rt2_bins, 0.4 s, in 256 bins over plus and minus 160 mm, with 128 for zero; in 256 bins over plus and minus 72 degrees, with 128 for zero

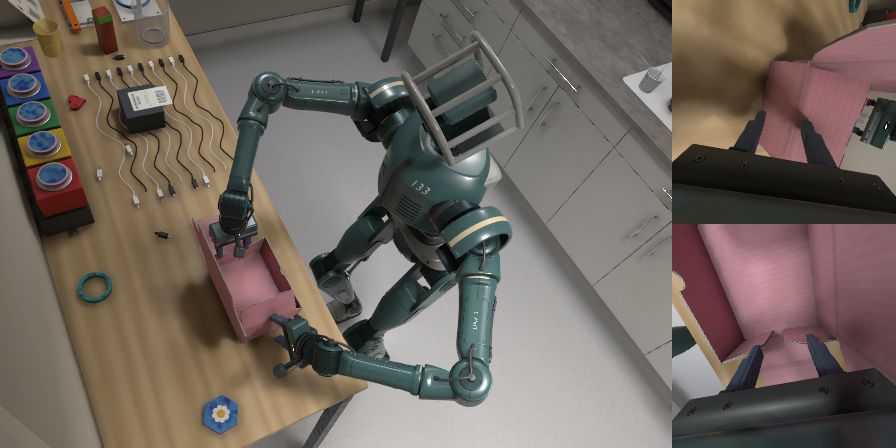R 514 -90 83, 0 0 -100, 100 2 0, 61. L 492 155 78, 20 -72 -66, 2 -67 74, 50. Base. Camera 801 602 1415, -36 -42 -83, -89 43 17

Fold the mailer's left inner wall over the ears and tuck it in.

0 128 128 128 128 128 128 111 129 100 124 166 130 128 138 128 128 128
